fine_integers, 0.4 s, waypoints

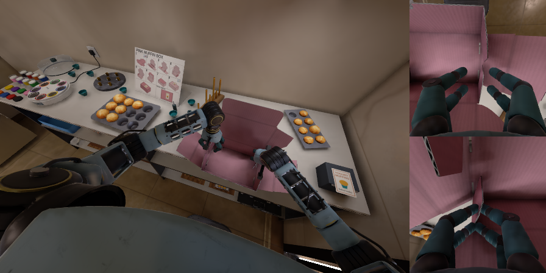R 490 -141 84, 50 -2 -87, 5 100 0, 0, tips 19 -5 130, 19 8 131, -19 1 127, -19 -10 128. L 456 99 123, 2 0 -100, 4 100 0, 36, tips 18 27 131, 19 -26 131, -19 -26 131, -19 25 130. Base. Head 18 55. Camera 118 22 693, 55 18 -82, 31 -95 0
49041,-14081,8390,623,26215,-141,0,1860,-451,12977,1857,780,13068,-1857,64,12749,-1857,-1009,12763,45620,9927,12325,617,31257,-57,3623,1844,2676,13075,1857,-2566,13084,-1857,-2576,13081,-1857,2541,13041,0,0,0,3150,9593

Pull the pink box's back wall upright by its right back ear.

49300,-14009,7609,521,26368,-90,0,1854,871,12230,1857,-1525,11741,-1857,-1465,11743,-1857,725,11929,45698,10550,12076,621,31391,-73,4108,1844,2827,13100,1857,-2912,13150,-1857,-2922,13134,-1857,2866,13096,-2,-1,-2,3153,9592
